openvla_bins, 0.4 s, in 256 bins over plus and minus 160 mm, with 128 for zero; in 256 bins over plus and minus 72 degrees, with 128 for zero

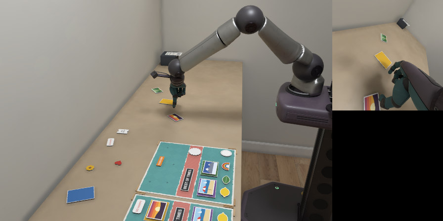R 39 -38 1441, 1 91 41, 5 -41 91, 43, tips 15 7 119, 15 87 120, 6 44 74, -10 40 66, -21 39 59. Base. Camera 1439, -2 -90 -45

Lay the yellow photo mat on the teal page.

110 110 186 128 146 137 115 128 128 128 128 128 128 128 128 128 128 128 128 128 128 128 128 128 128
